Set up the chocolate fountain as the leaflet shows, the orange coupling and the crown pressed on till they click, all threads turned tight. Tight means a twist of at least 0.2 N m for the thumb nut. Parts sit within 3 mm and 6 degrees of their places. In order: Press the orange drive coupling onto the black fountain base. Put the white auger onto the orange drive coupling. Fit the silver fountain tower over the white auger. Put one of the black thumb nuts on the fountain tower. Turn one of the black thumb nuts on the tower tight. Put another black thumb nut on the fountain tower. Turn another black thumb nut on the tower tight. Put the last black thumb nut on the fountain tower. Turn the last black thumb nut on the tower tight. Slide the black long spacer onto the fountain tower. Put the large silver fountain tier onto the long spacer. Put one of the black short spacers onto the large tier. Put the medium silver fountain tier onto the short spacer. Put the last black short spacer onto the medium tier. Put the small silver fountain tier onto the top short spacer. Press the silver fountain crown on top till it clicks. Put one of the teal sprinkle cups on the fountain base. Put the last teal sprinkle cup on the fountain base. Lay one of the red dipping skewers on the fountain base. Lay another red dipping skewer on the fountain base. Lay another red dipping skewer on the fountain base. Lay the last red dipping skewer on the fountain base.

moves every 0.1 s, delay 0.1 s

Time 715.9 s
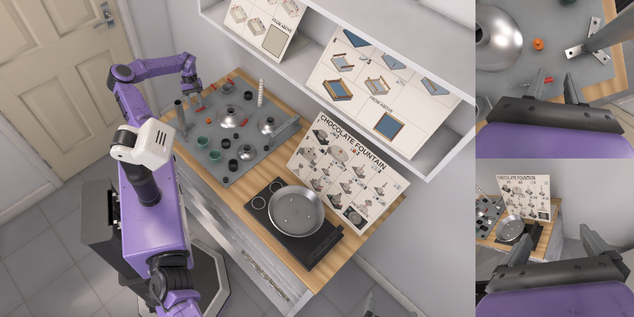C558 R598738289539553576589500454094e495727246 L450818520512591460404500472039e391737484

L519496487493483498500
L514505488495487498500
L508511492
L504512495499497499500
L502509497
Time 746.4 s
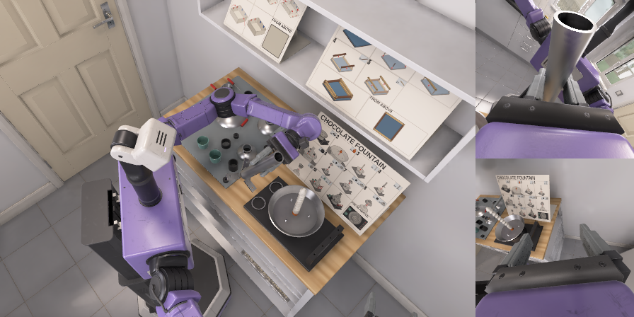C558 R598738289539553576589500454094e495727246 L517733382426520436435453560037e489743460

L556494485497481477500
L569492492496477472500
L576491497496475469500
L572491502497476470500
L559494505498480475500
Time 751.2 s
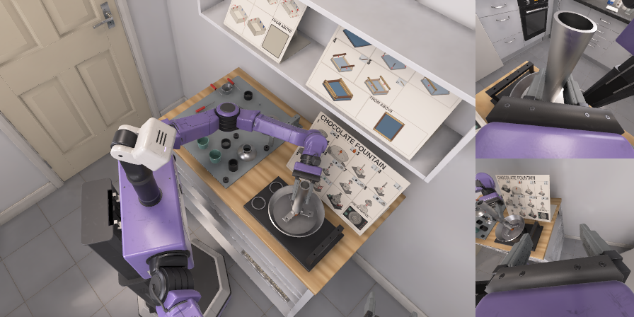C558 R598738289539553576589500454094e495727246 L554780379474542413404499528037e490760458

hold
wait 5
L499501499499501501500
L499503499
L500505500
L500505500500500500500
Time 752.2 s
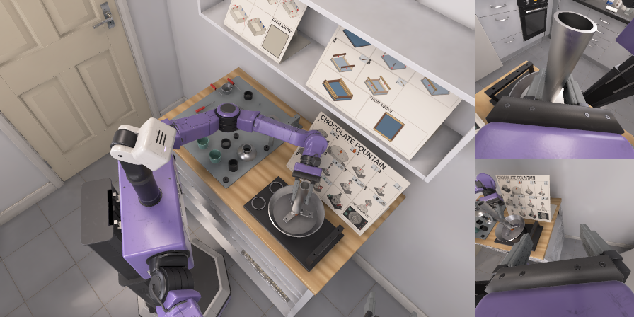C558 R598738289539553576589500454094e495727246 L554781379473541413404499529037e490761458

L500505500
L499504500
hold
hold
L500500500
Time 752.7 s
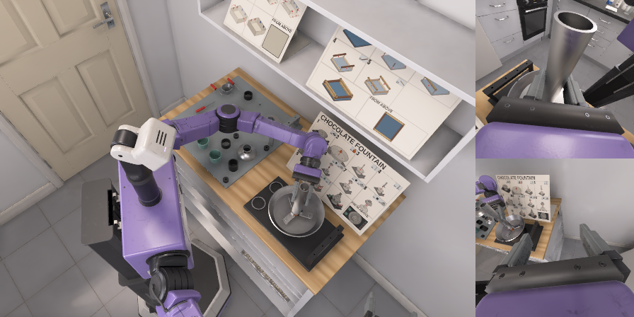C558 R598738289539553576589500454094e495727246 L554783379473541413404499529037e490761458

hold
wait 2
L499505500
L499509500
L499509500
L500505501
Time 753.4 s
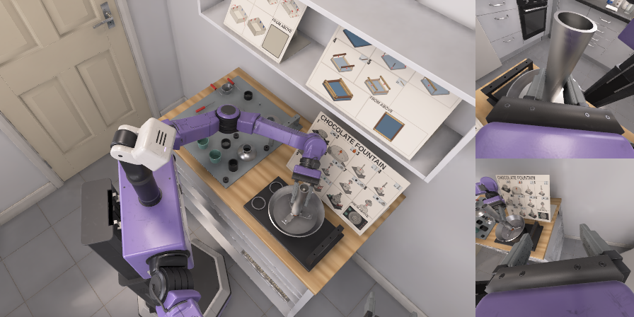C558 R598738289539553576589500454094e495727246 L554785379473541413404499529037e490762457

hold
hold
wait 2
L500500500500500500510
hold
hold
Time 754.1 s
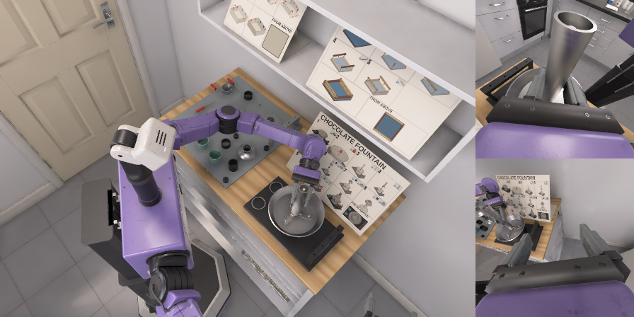C558 R598738289539553576589500454094e495727246 L554785379473541413404499529037e490762457

hold
L502497507
L505491519
L507484536500497500500
L506479550500493500500
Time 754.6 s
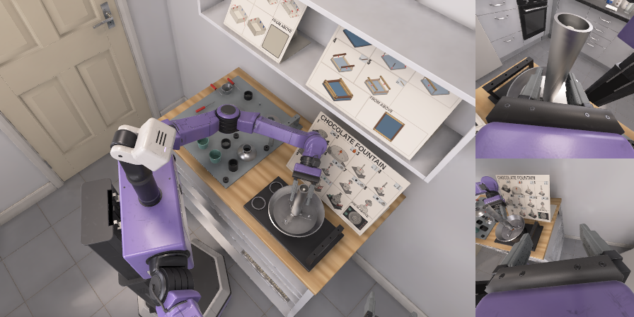C558 R598738289539553576589500454094e495727246 L555784382474541413404499529047e490762458

L500476561500485500500
L490474569501476500500
L480474574501467500500
L473473576502462500500
L469473575503459500500
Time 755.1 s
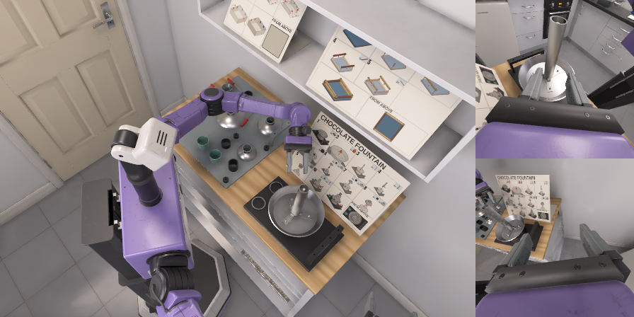C558 R598738289539553576589500455094e495727246 L551773412506543410400499493047e467759483

L468471574504458501500
L467471573505457502500
L466471572505457503500
L465471572505457503500
L463472571504456504500
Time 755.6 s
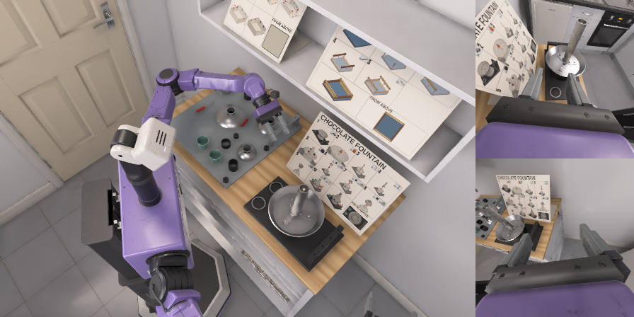C558 R598738289539553576589500455094e495727246 L539762440552549430420500440047e433752495

L464473566503458503500
L466477557501463502500
L472483543501471501500
L480489529500479501500
L488494517500487501500
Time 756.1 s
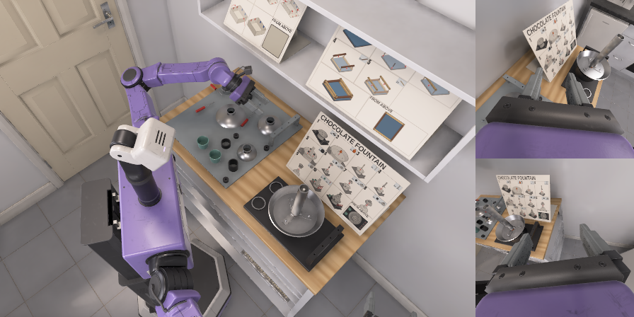C558 R598738289539553576589500455094e495727246 L524753464579552468462500407047e402746491

L495497509
hold
L500500501
hold
hold
R494501507501501499460
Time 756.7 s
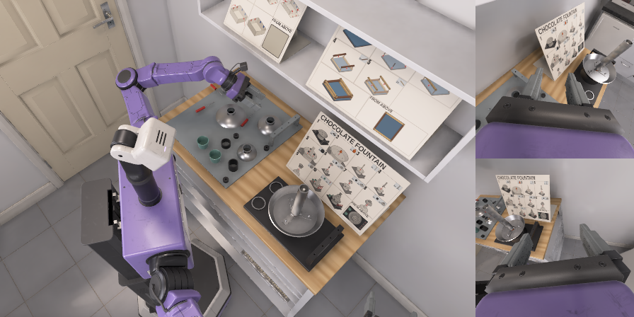C558 R598738289539553576589500454094e495727246 L522751468581553475470500405047e397746489

R486502516502501499460
R473508529501498500460
R463513539499493501480
R454519549496488502500
R449522554495485502500
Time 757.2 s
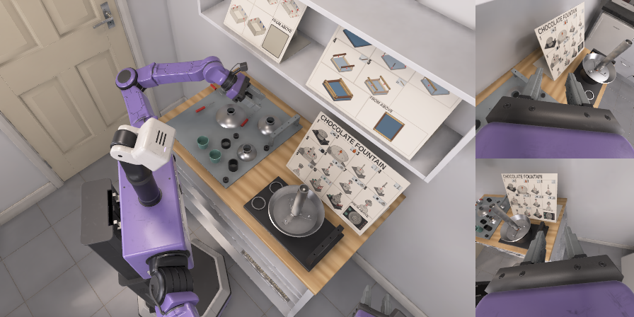C558 R589741299536552577590500457038e490731241 L522751467581553474470500405047e397746489

R446525557494484502500
R445526557493483502500
R445526557493483502500
R444526557492482502500
R445527557493482502500
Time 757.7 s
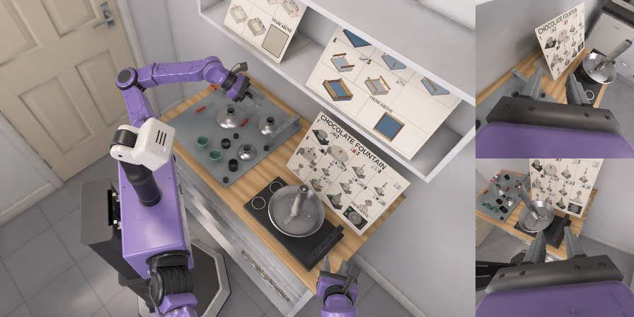C558 R564752324515561577598499481038e486735238 L522751467581553474470500405047e397746489

R446527557493482502500
R447528557493482501500
R447529558493482501500
R448530558494482500500
R449532558495482500500
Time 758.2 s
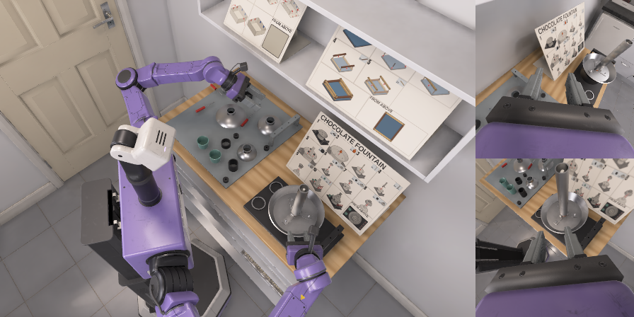C558 R542764348495569572600500507038e492728244 L522751467581553475470500405047e397746489

R451533559496482500500
R453535559497482500500
R455536559497482500500
R456538560498482499500e540486554
R458539560499482500500e541493560
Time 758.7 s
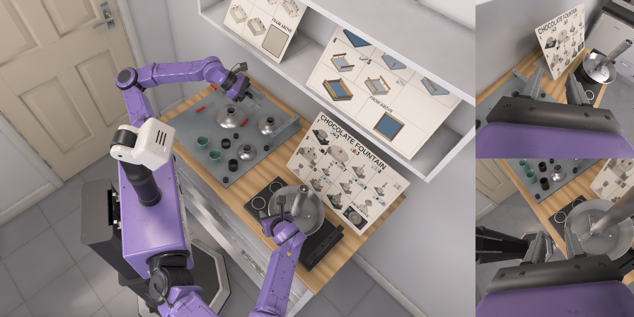C558 R522779373478574564595500532038e506720261 L522751467581553475470500405047e397746489

R460541561501482500500e540502565 Le498497500
R463543561502482501500
R466545561503483501500
R467546561503483501500
R468547561503483501500
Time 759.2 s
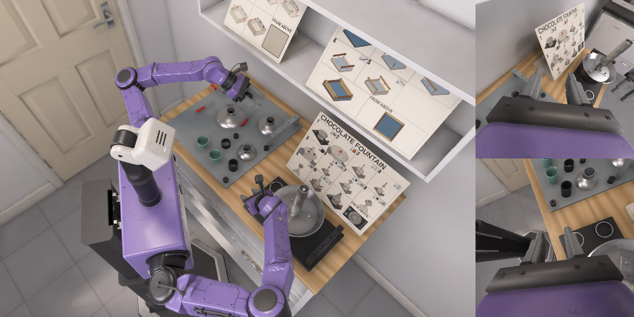C558 R508795395463573558585501553038e519722283 L522752467581553475470500405047e397745488

R468547560503483502500e518543573
R469547558503484502500e510546571
R473544550503487502500e503542561
R477538541503490501500e498537550
R484529527502494500500e497528532
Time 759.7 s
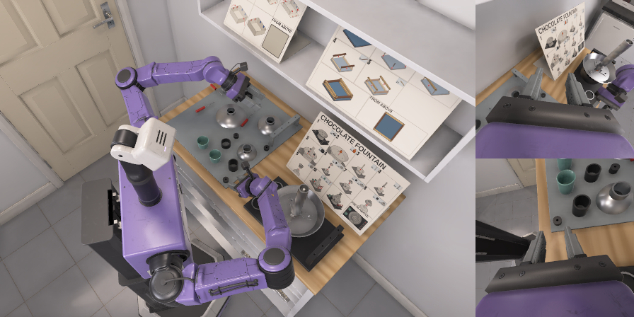C558 R495816420448570549569501572038e526742316 L522752468581553475470500405047e397745488

R490521515e497518520
R495512506e499511507
Re499503504
Le499499500
hold
